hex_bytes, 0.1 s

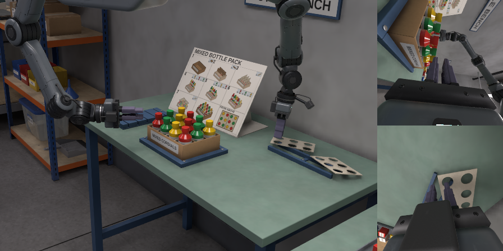R 346 642 1560, -11 99 -7, 31 10 94, 22. L -159 571 1543, 100 0 4, 0 -100 0, 14. Base. Camera 704, 1 37 93, 100 -3 0

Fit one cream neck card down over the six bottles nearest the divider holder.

7FF801814800800800C45800800800800800800DA8800800800
